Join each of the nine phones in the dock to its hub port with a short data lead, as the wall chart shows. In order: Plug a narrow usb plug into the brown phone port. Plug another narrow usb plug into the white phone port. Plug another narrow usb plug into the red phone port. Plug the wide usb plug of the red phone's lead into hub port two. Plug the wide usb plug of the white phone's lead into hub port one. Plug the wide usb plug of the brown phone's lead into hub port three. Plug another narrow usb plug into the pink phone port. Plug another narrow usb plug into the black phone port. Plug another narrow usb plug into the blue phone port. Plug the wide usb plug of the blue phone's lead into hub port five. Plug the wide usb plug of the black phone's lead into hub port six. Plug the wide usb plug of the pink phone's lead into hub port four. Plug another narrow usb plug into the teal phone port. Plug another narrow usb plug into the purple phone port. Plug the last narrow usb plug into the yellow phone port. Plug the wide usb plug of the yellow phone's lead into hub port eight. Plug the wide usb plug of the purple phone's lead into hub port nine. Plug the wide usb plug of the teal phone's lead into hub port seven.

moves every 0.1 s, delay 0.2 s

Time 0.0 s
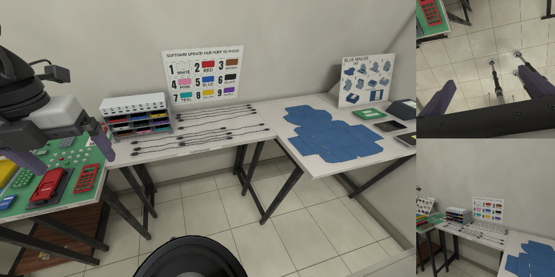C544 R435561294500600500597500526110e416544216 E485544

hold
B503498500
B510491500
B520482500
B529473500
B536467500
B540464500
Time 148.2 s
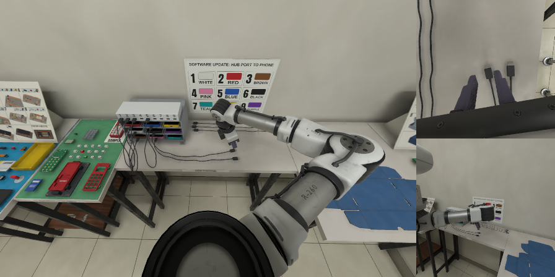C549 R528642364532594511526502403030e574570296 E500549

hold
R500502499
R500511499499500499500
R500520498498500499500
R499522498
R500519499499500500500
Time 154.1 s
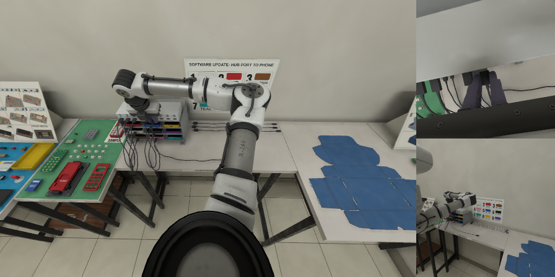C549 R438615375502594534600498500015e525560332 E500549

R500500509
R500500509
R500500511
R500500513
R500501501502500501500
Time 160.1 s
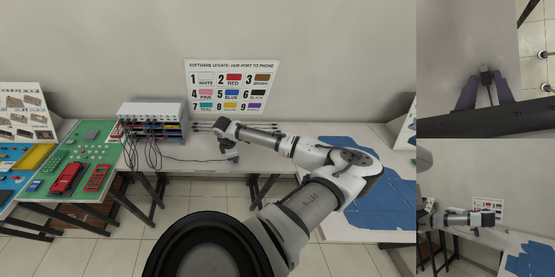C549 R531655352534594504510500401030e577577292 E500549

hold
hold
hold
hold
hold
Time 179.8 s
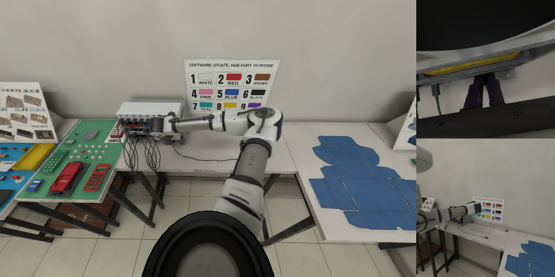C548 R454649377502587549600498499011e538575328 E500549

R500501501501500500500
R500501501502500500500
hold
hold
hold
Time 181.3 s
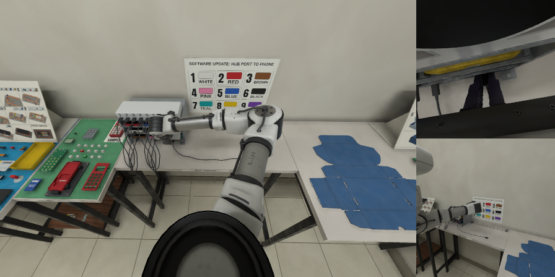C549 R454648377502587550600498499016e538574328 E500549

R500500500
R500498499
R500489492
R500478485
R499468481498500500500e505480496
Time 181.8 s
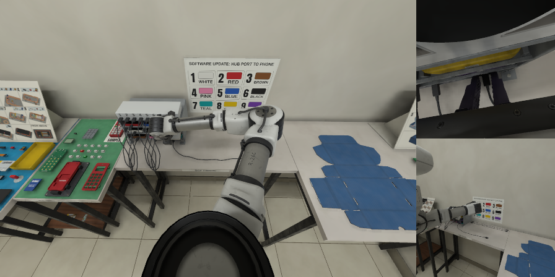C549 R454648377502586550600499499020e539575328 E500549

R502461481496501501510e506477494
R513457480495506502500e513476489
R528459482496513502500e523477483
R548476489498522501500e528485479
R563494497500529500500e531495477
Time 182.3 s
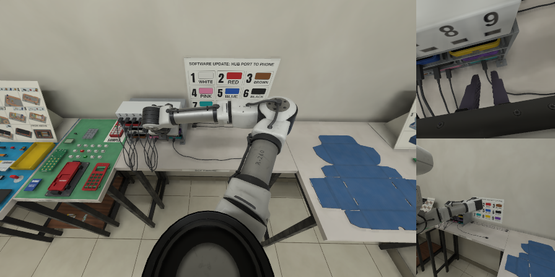C549 R456631368502588547600500495020e543565324 E500549

R569504505501530500500e532499475
R569505511501528500500e529500475
R568504517500525499500e527502476
R565503521500522499500e520502480
R564502524501520499500e518502481
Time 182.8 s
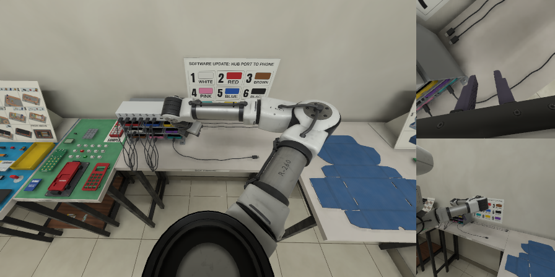C549 R486626367521589542588502452030e559561312 E500549

R563501525501520499500e514500484
R563502525500520500500e511501487
R562502525500519500500e508503491
R562502525501519499500e506505494
R562501525501519499500e502505499
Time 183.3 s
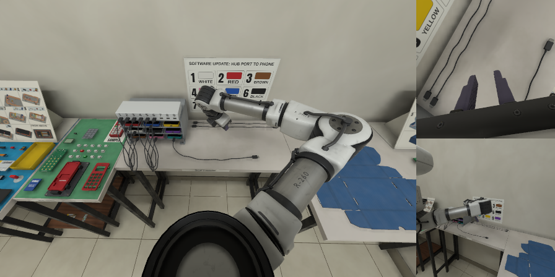C549 R519627379535588531563502423030e568562303 E500549

R562501525501519499500e500505501
R562502525501519499500e497506505
R561502525500519499500e493509510
R560502524500519499500e489509515
R558503523500518499500e485508518
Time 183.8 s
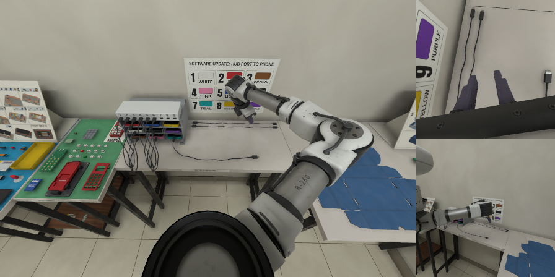C549 R552628392545588517533502406030e569565302 E500549

R554506521501516499500e483510520
R545511516501512499500
R538516511500507499500
R532521507500504499500
R527523504
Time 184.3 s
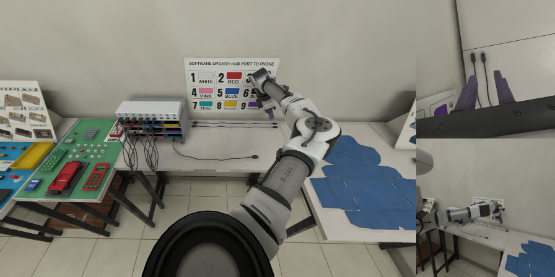C549 R581630403548587502503501400030e561571311 E500549

R519521503
R512515502
R505508501
hold
hold
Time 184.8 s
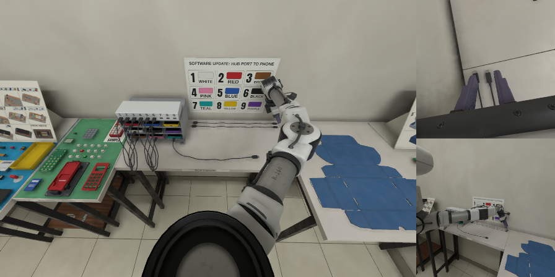C549 R594640405549587500499501400030e558578315 E500549

R500502500500500500494
R499511500500501499500
R497520500
R497522499499500499500e496507504
R499519499e496505504
R500516500e497508501
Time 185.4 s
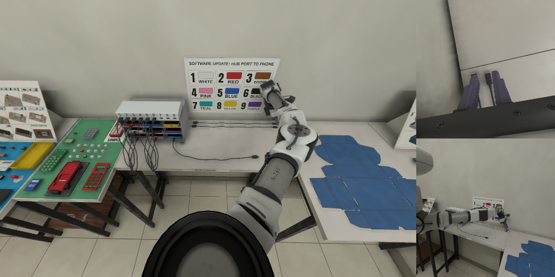C549 R594645405550587500498501400024e557581315 E500549

R499515500e498511501
R499509500e499505501
R500503500500500500476
hold
hold
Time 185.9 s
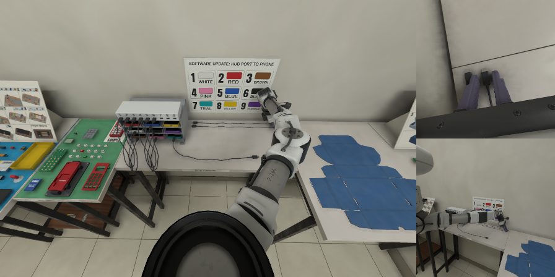C549 R594653405550586500498500400024e556585316 E500549

hold
hold
hold
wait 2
R500487497500497500500
R500469494500493500500
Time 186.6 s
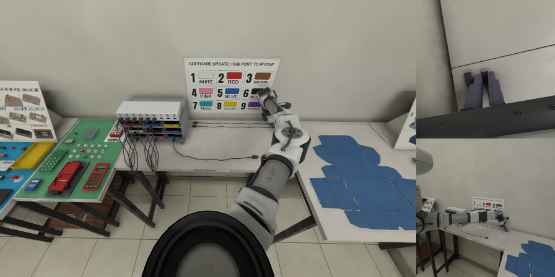C549 R594653405550586499498500400011e556585317 E500549

R501449489501487499500
R499439485501482499500e533459465
R498435484500476498500e531456459
R497436484500471497500e528459453
R496441485501468496500e525466451
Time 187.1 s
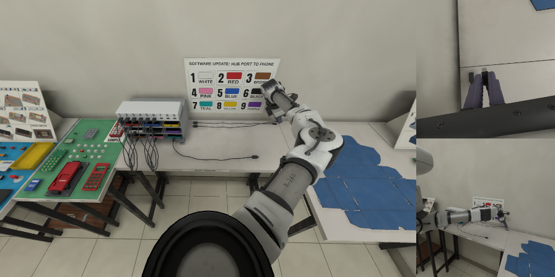C549 R593635401551586509516501401011e567573305 E500549

R495446486502467495500e521472451
R494450488503466496500e518479450
R494451488504465496500e515484452
R494451487504466496500e513490453
R493451487505466497500e511496457
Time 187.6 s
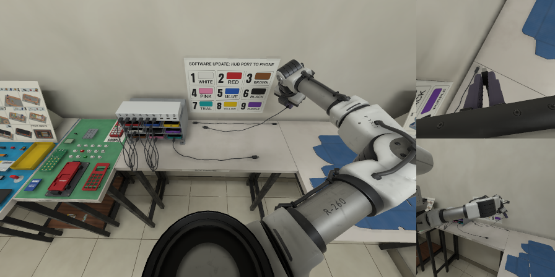C549 R591606393543582538566500425011e579556281 E500549

R492451487505466498500e509501463
R492452488505466498500e507506471
R491454489505468499500e505508481
R492456491505471500500
R493458493505474500500
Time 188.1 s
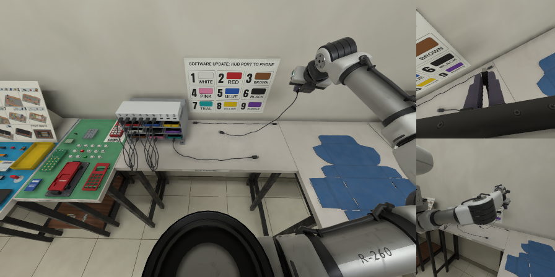C549 R587581386516576563597499476011e584554260 E500549

R493461495505476500500
R493461497504476500500e498501514
R492461498503477501500e495495520
R489464498503477501500e494492525
R486470497502476500500e492493526
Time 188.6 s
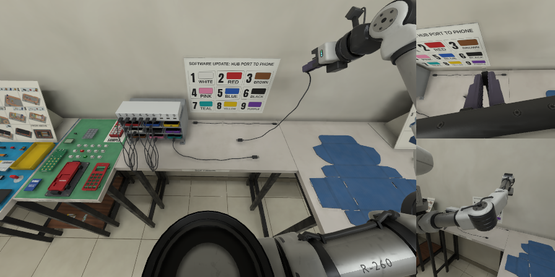C549 R583559383484571569597500524011e585558261 E500549

R479480496501474499500e491493527
R472491494499473499500e491495528
R462505492497470497500e491500526
R454518490496468495500e493505525
R448527490495468493500e493509523
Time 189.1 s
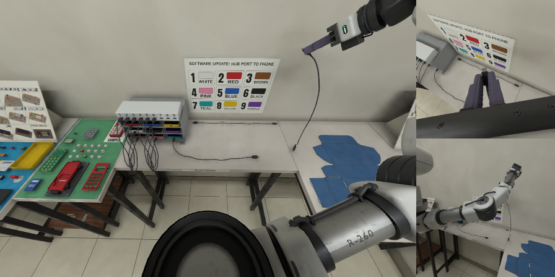C549 R574546381454570556577499564011e581554274 E500549

R444529490496470493500e494510521
R439526492496477493500e495510515
R436522495497485494500e496508512
R435520497498494495500e497506509
R436522499498500497500e498507506
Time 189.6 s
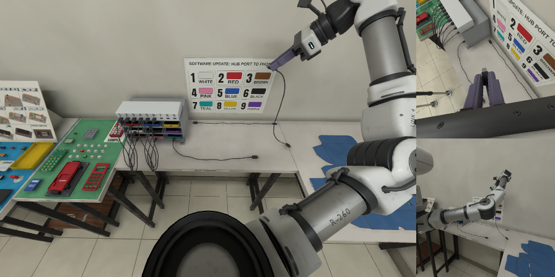C549 R546558376442578522534499594011e578559285 E500549

R439527498499507498500e501508502
R443533497499511498500e503506497
R447539496499515498500e503505496
R449543495499516498500e501503499
R450545495499517498500e499500502
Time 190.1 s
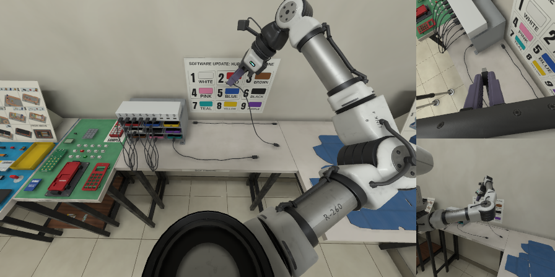C549 R514571374448583520536499593011e578562287 E500549

R451546494498518498500e495496508
R451546494498519499500e491490513
R451546495499521499500
R452547496499524499500
R454547496499526500500
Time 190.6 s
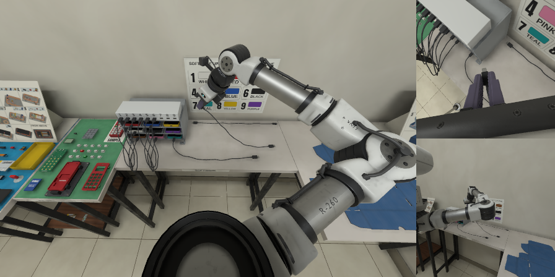C549 R487595371460586532562499579011e576561290 E500549

R457547497499530500500
R460546497500532500500
R466541499501530500500
R473535501501526500500
R480530505500522500500e463513531
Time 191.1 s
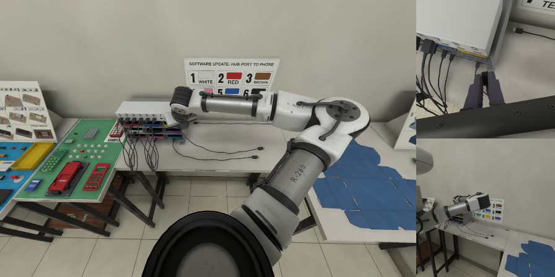C549 R464619369480587546591499541011e560555309 E500549

R486527507500519500500e469512524
R491523509500514500500
R495518508500510500500
R498510505500506500500
hold
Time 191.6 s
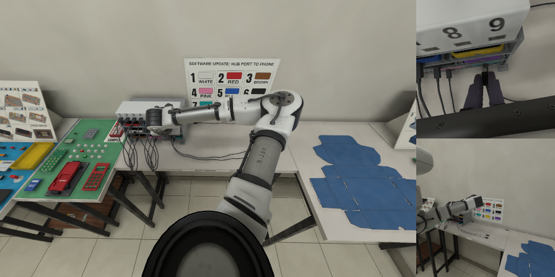C549 R454635371499586551600499504011e542562325 E500549

hold
hold
hold
R500499501
R500499502
R500499503
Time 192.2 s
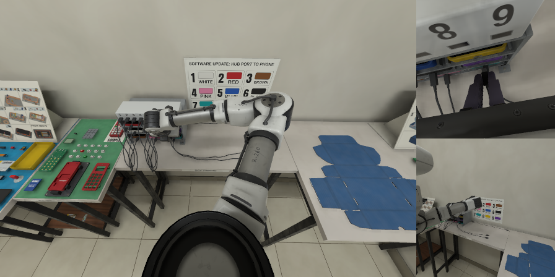C549 R454637372501586551600499499011e540564326 E500549

R500499503
R500499503
R500499504
R500500504
R500500504
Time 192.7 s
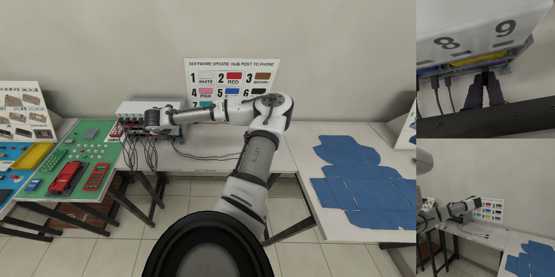C549 R454637374501586551600499499011e540564326 E500549

R500500504
R500499505
R500499505
R500499506
R500499507
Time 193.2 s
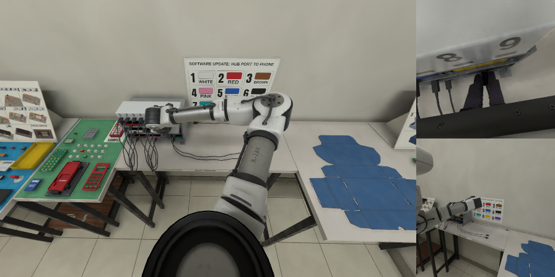C549 R454637376501587550600499499011e539564327 E500549

R500499508
R500500509
R500500508e500498500
R500499509e499497500
R500499511
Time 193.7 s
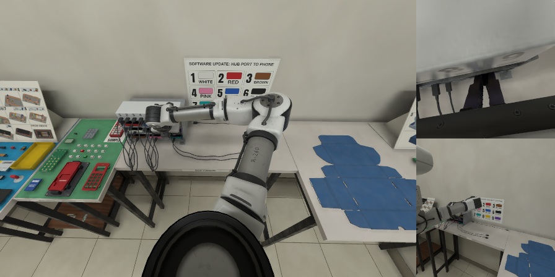C549 R454637377501587549600499499011e539565327 E500549

R500499513
R500501501501500500500
R500500501503500501500
hold
R500500502501500500500
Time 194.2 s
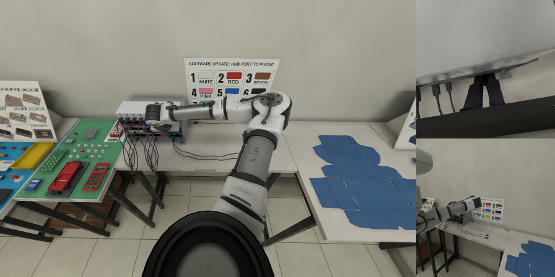C549 R454637377502587549600499499011e539564327 E500549

hold
hold
R500500500500500500500
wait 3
R500500500500500500510
R500500501501500500509
R500500501502500500500
hold
